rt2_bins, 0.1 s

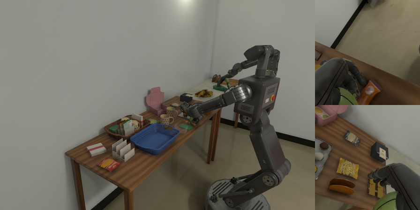R 433 -270 315, 0 0 -100, 100 0 0, 96, tips 15 -12 123, 21 106 124, 4 106 125, -13 107 122, -28 104 102. L 490 57 0, 1 0 -100, 31 95 0, 22, tips 17 -21 106, 17 -73 108, 6 -44 74, -10 -40 67, -22 -39 60. Base. Camera -528 1414 830, 69 -62 -36, -66 -75 2

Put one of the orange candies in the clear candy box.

0 128 128 128 128 128 128 0 128 128 128 128 128 128 128 128 128 128 128 128 128 128 128 128 128 127 128 128 128 195 128 128 128 128 128 128 128 128 128 128 128 128 128 128 128 128 128 128
